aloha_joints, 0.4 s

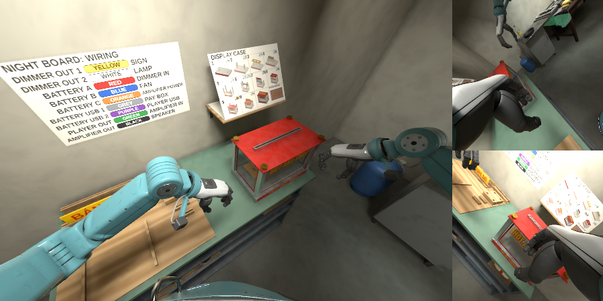R joints 20 61 -14 103 78 -69 -22, 439 -358 368, 0 0 -100, 77 64 0, 38, tips 15 20 124, 21 73 125, 4 74 125. L joints 30 26 -48 125 43 -82 3, 332 30 331, 0 0 -100, -45 89 0, 38, tips 15 -21 124, 21 -73 125, 4 -74 125. Torso joints 564. Base. Head 0 45. Camera 95 1 805, 71 0 -70, 0 -100 0
[0.518, 0.454, -0.843, 2.182, 0.749, -1.426, 0.046, 0.39, 0.015, -0.021, 0.124, 0.021, -0.073, 0.125, 0.004, -0.074, 0.125, 0.357, 1.064, -0.249, 1.799, 1.368, -1.198, -0.388, 0.40, 0.015, 0.020, 0.124, 0.021, 0.073, 0.125, 0.004, 0.074, 0.125, 0.564, 0.000, 0.000, 0.000, 0.001, 0.780]

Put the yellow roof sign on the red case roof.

[0.518, 0.453, -0.842, 2.180, 0.750, -1.425, 0.045, 0.39, 0.015, -0.020, 0.124, 0.021, -0.073, 0.125, 0.004, -0.074, 0.125, 0.362, 1.062, -0.252, 1.794, 1.366, -1.201, -0.389, 0.40, 0.015, 0.021, 0.124, 0.021, 0.073, 0.125, 0.005, 0.074, 0.125, 0.564, -0.015, 0.085, -0.131, 0.003, 0.779]
